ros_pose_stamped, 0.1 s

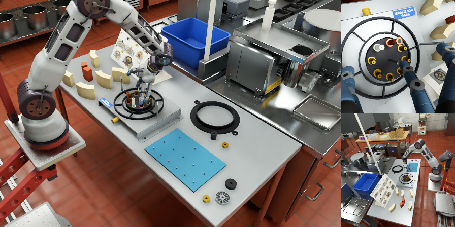R 717 -24 181, -22 52 -82, 29 84 45, 126, tips 19 -98 133, 18 68 147, -18 9 156, -18 -85 142. Base. Camera 31 -988 1012, 52 55 -65, 74 -67 3
pose: {position: {x: 0.7169, y: -0.0239, z: 0.1808}, orientation: {x: -0.110, y: -0.949, z: -0.256, w: 0.148}}
gripper: {position: 0.1261}
thumb: {thumb_x: 0.0185, thumb_y: -0.0983, thumb_z: 0.1328}
index: {index_x: 0.0184, index_y: 0.0684, index_z: 0.1470}
middle: {middle_x: -0.0184, middle_y: 0.0091, middle_z: 0.1556}
ring: {ring_x: -0.0184, ring_y: -0.0854, ring_z: 0.1416}
base: {forward: 0.0000, left: 0.0000, turn_left: 0.000}

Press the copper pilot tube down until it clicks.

pose: {position: {x: 0.7028, y: -0.0166, z: 0.1795}, orientation: {x: 0.043, y: -0.979, z: -0.182, w: 0.075}}
thumb: {thumb_x: 0.0185, thumb_y: -0.0957, thumb_z: 0.1338}
index: {index_x: 0.0184, index_y: 0.0601, index_z: 0.1470}
middle: {middle_x: -0.0184, middle_y: 0.0090, middle_z: 0.1556}
ring: {ring_x: -0.0184, ring_y: -0.0965, ring_z: 0.1342}
base: {forward: 0.0000, left: 0.0001, turn_left: 0.000}
